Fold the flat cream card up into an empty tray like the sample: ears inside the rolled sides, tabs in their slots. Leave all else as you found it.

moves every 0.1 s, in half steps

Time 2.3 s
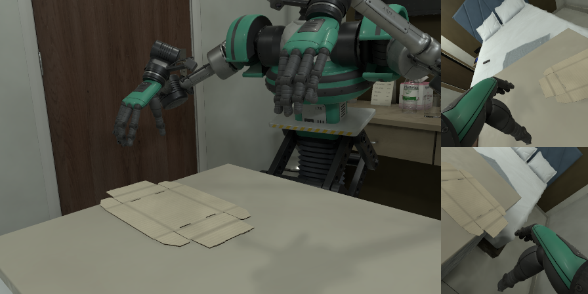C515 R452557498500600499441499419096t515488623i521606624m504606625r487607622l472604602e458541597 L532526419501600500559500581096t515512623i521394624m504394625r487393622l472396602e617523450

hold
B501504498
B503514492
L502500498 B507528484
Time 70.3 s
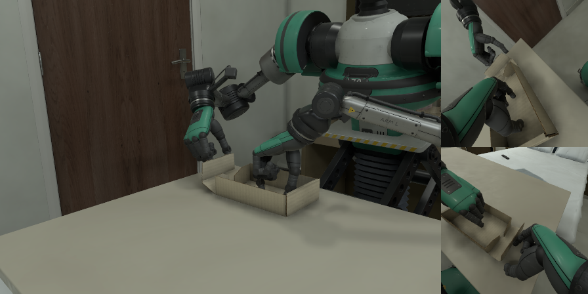C515 R498569481544589490450515415026t515519625i514576626m506543574r490540567l479539559e507550585 L526577448489599489572501430032t510486624i515422625m506456573r490459564l478461558e624548411

R515474471518494520500t501517497i502481496m500500498r500500498l500500499
R515478469518492522500t503533490i505467489m500500497r500500497l500500497
R513480468516486520500t505542482i507459481m500500497r500500497
R511486468515474518500t499488503i498515504m500500502r500500501l500500501
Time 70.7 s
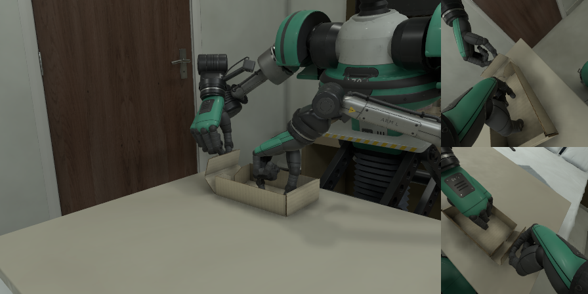C515 R501564476531595504455518413000t516542619i518551619m506543571r490540563l479540557e501549574 L526577448489599489572501430032t510486624i515421625m506456573r490459564l478461558e624548411

R509490469511462517500t499480505i497526507m500500502
R512496476502444517500i497526507m500500502
R514498485490430516500i498517502m500500502r500500501l500500501
R510502492481418510500i499510501
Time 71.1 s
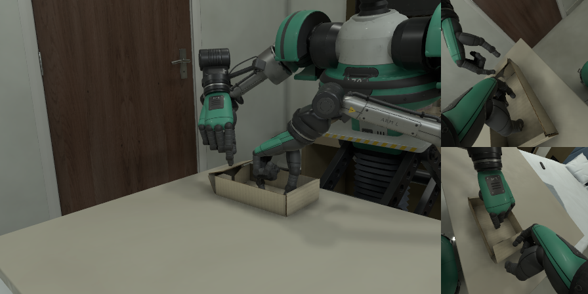C515 R504563472515598512493513401023t515522624i514577626m506543574r490540566l478539559e498548566 L526577448489599489572501430032t510486624i515421625m506456573r490459564l478461558e624548411

R505506495477412503500i499505500
R499510496473412494500t500500501i500501500
R495512495472418490500i500498499
R493514496472432486500i501496499
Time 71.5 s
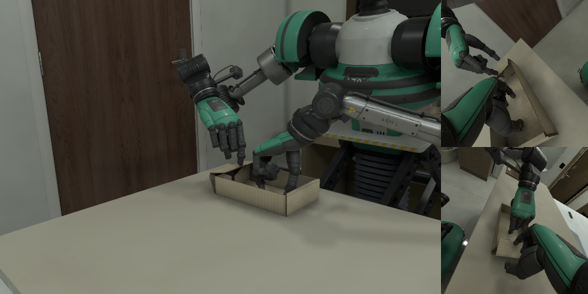C515 R504564472513599500550494414024t515522625i514578626m506543575r490540566l478539559e498549566 L526577448489599489572501430032t510486624i515421625m506456573r490459564l478461558e624548411

R495514497479448485500i501495500
R497512497488470489500i501496500
Ri500496500
R497504497500498500500i500497500
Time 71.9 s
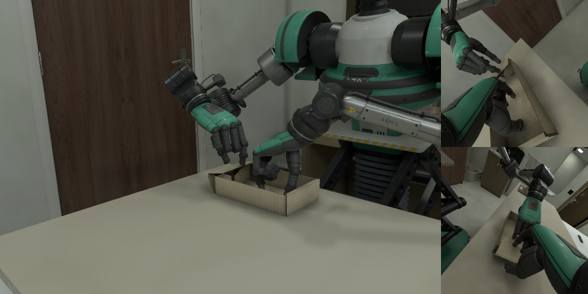C515 R505565471520598495564484425021t515522625i515573626m506543575r490540566l478539559e499551563 L526577448489599489572501430032t510486624i515421625m506456573r490459564l478461558e624548411

Ri500497500
hold
hold
Ri500499499
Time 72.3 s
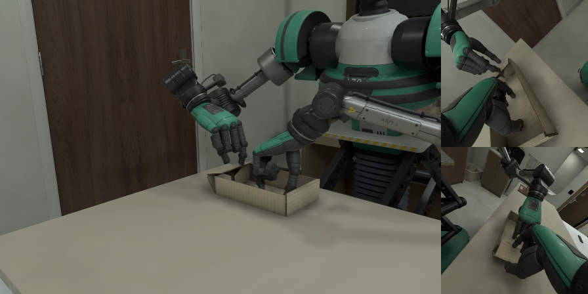C515 R505565472519598495564484425020t515522625i515571626m506543575r490540566l478539559e499551563 L526577448489599489572501430032t510486624i515421625m506456573r490459564l478461558e624548411

hold
hold
hold
R495506497492500490500t500503500i500500501
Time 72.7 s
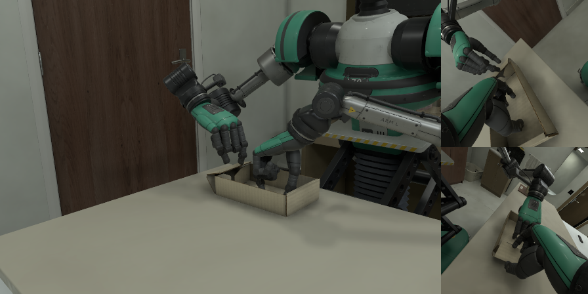C515 R505565471519598495564483425019t515522625i515570625m506543575r490540566l478539559e499551564 L526577448489599489572501430032t510486624i515421625m506456573r490459564l478461558e624548411

R495508497482500482500t500506499i500498500m500500499
R497512497477500476500t500516496i501489497m500500497r500500498l501500499
R499512494476500478500t499500500i500500501m500501500r499500500l501500500
R505512489485500486500m500500501r500500501
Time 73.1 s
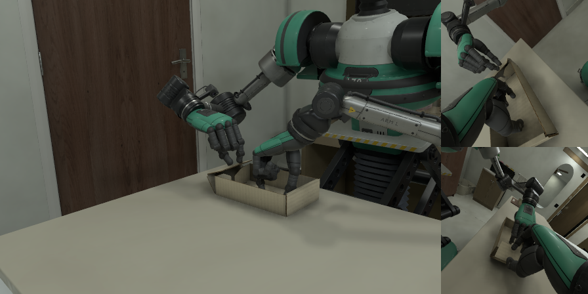C515 R505566471533592479560462430011t516529623i516566625m506544573r490540565l479539559e503555567 L526577448489599489572501430032t510486624i515422625m506456573r490459564l478461558e624548411

R515514481t499493502i499506502r500500501
R520518476502498498500t499497500i499503500
R520518474504498501500i499501500
R517516477511498505500t501513499
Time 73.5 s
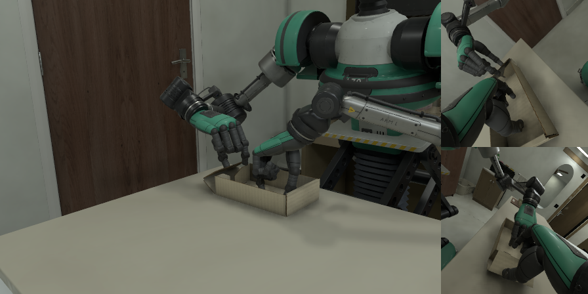C515 R507566469531593481561465429036t514506625i515570626m507543574r490540566l479539559e504556566 L526577449489599489572501430032t510487624i515422625m506456573r490459564l478461558e624548411

R517514479517498508500t501521499i500499500
R514512485513500505500t501526498
R509512488t502530497
Rt503534496
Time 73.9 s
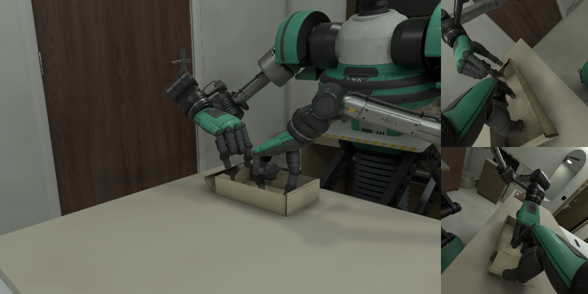C515 R508566468526596489562474426034t513507625i515569626m507543574r490540566l479539559e501554563 L526577449489599489572501430032t510486624i515422625m506456573r490459564l478461558e624548411

Rt504536495
Rt504538494
Rt504538493
Rt504537492
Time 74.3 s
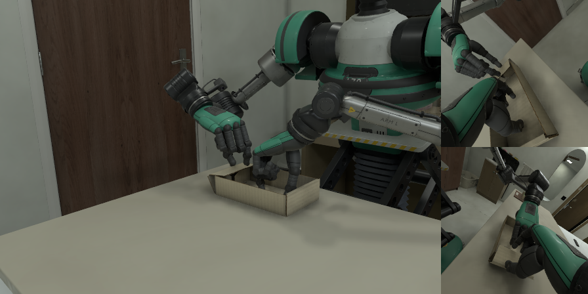C515 R508565468526596488562474426010t516532623i515571626m507543574r490540566l479539559e501553563 L526577449488599489572501430032t510486624i515422625m506456573r490459564l478461558e624548411

Rt503528492
Rt501513495
R501510494498498498500t499499500i500497499
Rt498489504
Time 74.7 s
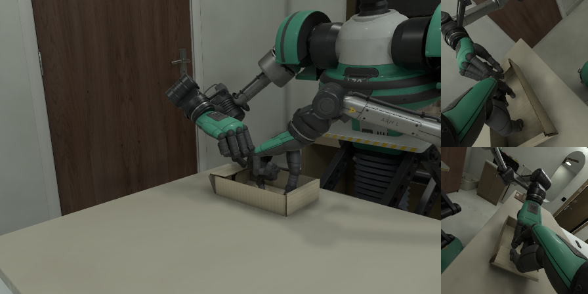C515 R509568467528595488563473427000t517547618i515569625m507543574r490540566l479539559e502555562 L526577448489599489572501430032t510485624i515421625m506456573r490459564l478461558e624548411

Rt498484505
Rt498483505
Rt498481505
Rt498479505
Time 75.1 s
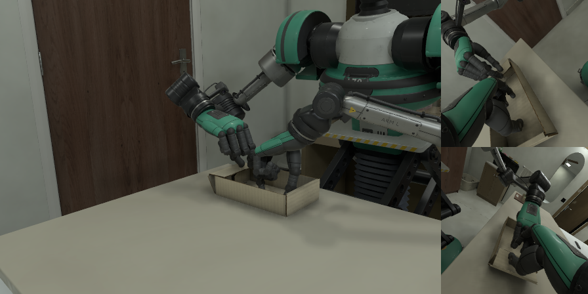C515 R510567467528595488563472427001t517540620i515568625m507543574r490540566l479539559e502554562 L526577448488599489572501430032t510485624i515421625m506456573r490459564l478461558e624548411

Rt498477505
R494510499500500500500t498475504i500501500
R491500502493500494500t498471504i500503500
R486490507485500486500t498471503
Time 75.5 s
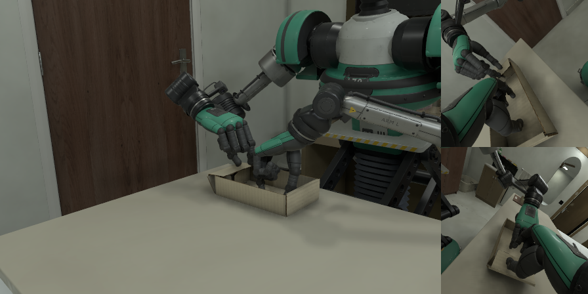C515 R509565467530594484562468428018t515524624i515570625m507543574r490540566l479539559e502555563 L526577448488599489572501430032t510485624i515421625m506456573r490459564l478461558e624548411

R479484514478500481500t498474502
R474480517474500478500
R471490520474500478500t500503500
R469504522476500478500t501514500
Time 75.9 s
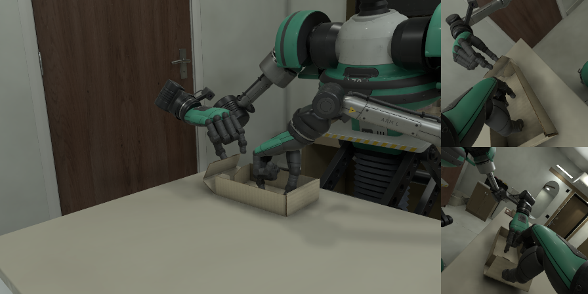C515 R505561471543584467556447436034t514508625i515571625m507543574r490540566l479539559e506557568 L526577448489599489572501430032t510486624i515421625m506456573r490459564l478461558e624548411

R476510515485500484500t501515500
Rt501511499
hold
Rt500502500
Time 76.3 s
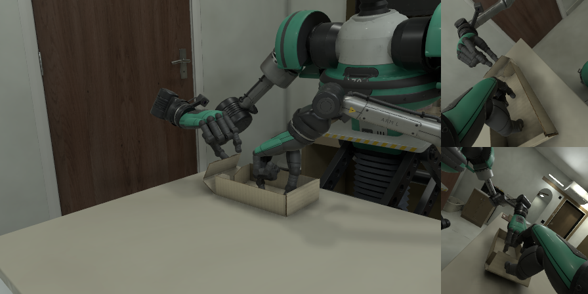C515 R503562473546580463553441439020t515522624i515571625m507543574r490540566l479539559e508559569 L526577448489599489572501430032t510485624i515421625m506456573r490459564l478461558e624548411

hold
hold
R479500512495500493500t500504500i500496500
R464502525488500489500t500505500
R464520525485500486500i500496500
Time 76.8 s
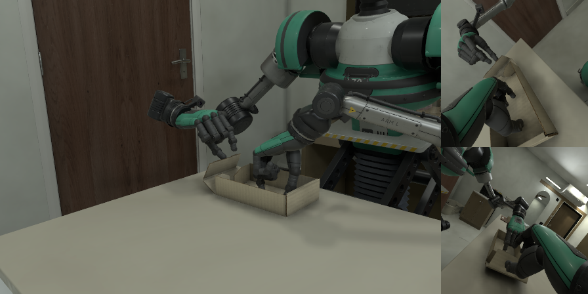C515 R500562476549577460551437441016t515525625i515569625m507543574r490540566l479539559e509559570 L526577448489599489572501430032t510485624i515421625m506456573r490459564l478461558e624548411

R477542513487498487500t500510498i501491498m500500499r500500499
R494548499490498488500t500501500i500499500m500501500r500501500
R507538485494500492500t501508498i501493498m500500499r500500499
R515524479497500497500t499496501i499503501m500500501r500500501
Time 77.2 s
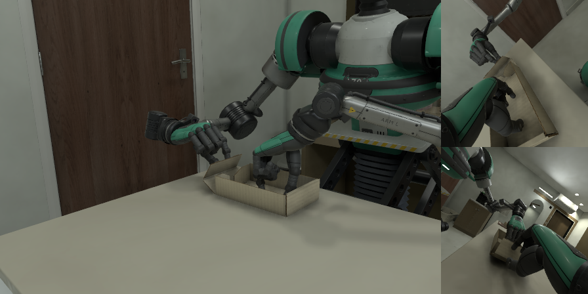C515 R499569477555570454546429447008t516531624i516563624m507544574r490540566l479539559e513563569 L526577448489599489572501430032t510485624i515421625m506456573r490459564l478461558e624548411

R517510477
R517500477i499505502
R520496476t500498500i499503501
R518494475507500504500
